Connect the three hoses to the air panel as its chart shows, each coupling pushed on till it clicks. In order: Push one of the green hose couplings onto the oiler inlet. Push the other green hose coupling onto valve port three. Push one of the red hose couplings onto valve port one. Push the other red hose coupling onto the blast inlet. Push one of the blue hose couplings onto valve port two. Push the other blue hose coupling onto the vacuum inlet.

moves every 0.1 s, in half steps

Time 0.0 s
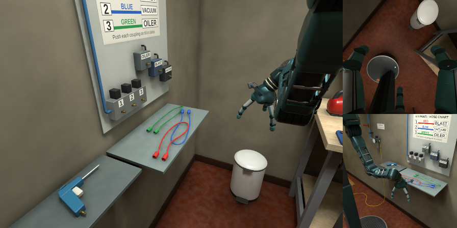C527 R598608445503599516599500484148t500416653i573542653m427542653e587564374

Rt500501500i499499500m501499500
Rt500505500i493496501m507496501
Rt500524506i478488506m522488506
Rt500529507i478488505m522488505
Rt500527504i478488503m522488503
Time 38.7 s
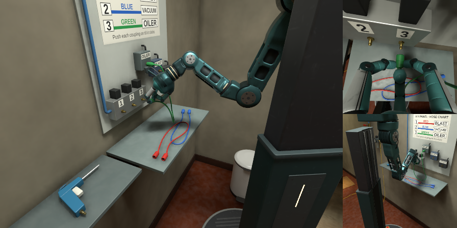C527 R479589451454583530572516568020t500483646i514508650m518489599e575573429

R483500508
R485500508
R485498508
R483498510
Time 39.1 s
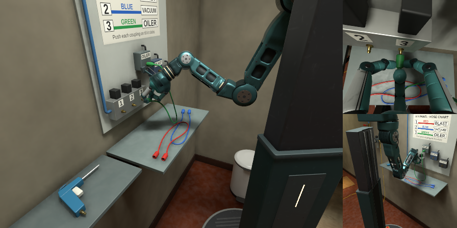C527 R476589453454584530572516568020t500483646i514508650m518489599e572572431

R480500512
R476500515
R472502517
R470502518t500502500
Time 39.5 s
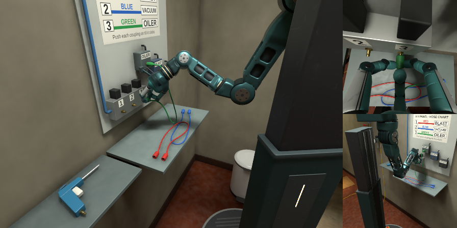C527 R474589454454584529572516568019t500484645i514508649m518489599e569571432

R470500518t500504498
R474500515t500506496
Rt500511493
R485500504t500515492
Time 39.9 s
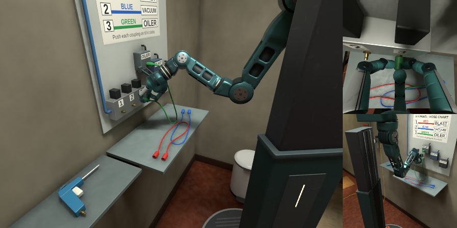C527 R473589455454584529572516568019t500480645i511507647m518489599e568571432

R494498501t500519490
R496500501
hold
hold
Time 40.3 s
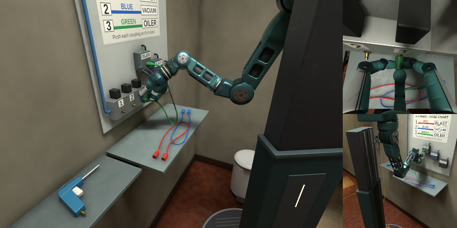C527 R473589455454584530572516568019t500481645i512507648m518489599e569571432

hold
hold
hold
R500500500
R502500498
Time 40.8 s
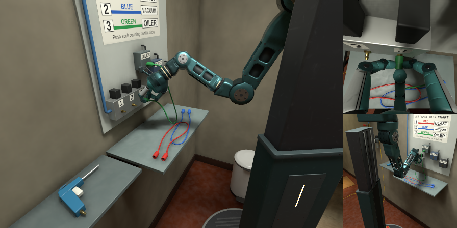C527 R473589455454583530572516568019t500481645i512507648m518489599e570571432

R502500498
hold
hold
hold
Rt500491501i500500498
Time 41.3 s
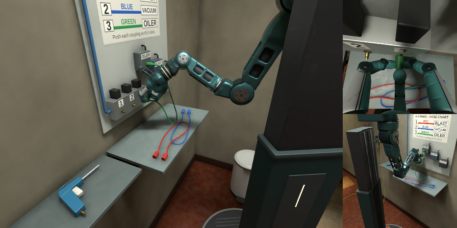C527 R473589455454583530572516568020t500481646i513507648m518489599e570572431

Rt500483503i510506500
Rt500484501i511506501
Rt500491500i513508502
Rt500503500i507504503
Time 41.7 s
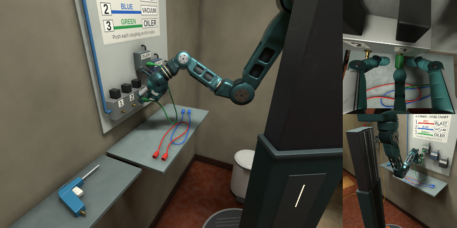C527 R473589454454583530572516568039t500465647i524514649m518489599e570572431

Rt500508500i501501503
Rt500508500i497498502
Ri496498501
hold
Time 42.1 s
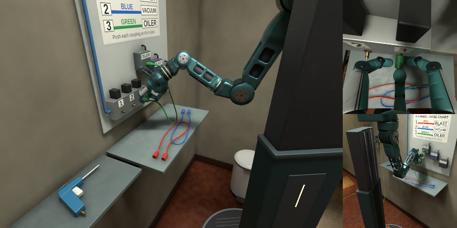C527 R473589454454583530572516568032t500474647i523513652m518489599e570572431

Rt500501500
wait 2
R511484493502498500500
R524464483504494502500
R536444466505482505500
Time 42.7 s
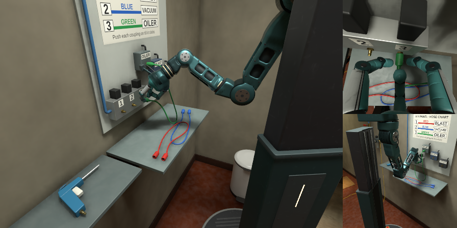C527 R475586453452583530570515569031t500475647i522513652m518489599e571572431

R544438453506470503500
R544464441508454499500
R540500434506442497500
R532534433505438495500
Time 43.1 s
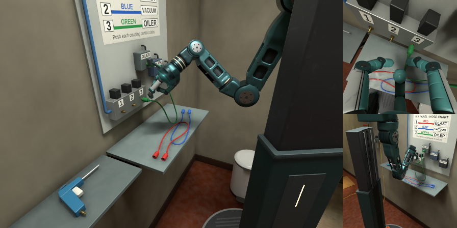C527 R484578441444581519546512588031t500475647i522513652m518489599e575573430

R528556437501438492500
R524568436499436492500
R524570438499438494500
R524570438499438496500
